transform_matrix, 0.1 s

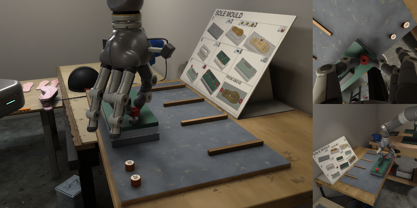R 576 35 91, 0 0 -100, -25 -97 0, 20, tips 0 -24 159, 30 95 176, 0 18 160, -30 95 176. Base. Camera 821 -501 332, -31 88 -36, 95 32 -3
matrix: 0.969 -0.246 -0.001 0.576 -0.246 -0.969 0.002 0.035 -0.002 -0.001 -1.000 0.091; gripper: 0.020; thumb: 0.000 -0.024 0.159; index: 0.030 0.095 0.176; middle: 0.000 0.018 0.160; ring: -0.030 0.095 0.176
base: 0.000 0.000 0.000

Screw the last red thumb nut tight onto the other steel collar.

matrix: 0.969 -0.246 -0.001 0.576 -0.246 -0.969 0.002 0.035 -0.001 -0.002 -1.000 0.091; gripper: 0.005; thumb: 0.000 -0.015 0.154; index: 0.030 0.096 0.176; middle: 0.000 0.005 0.154
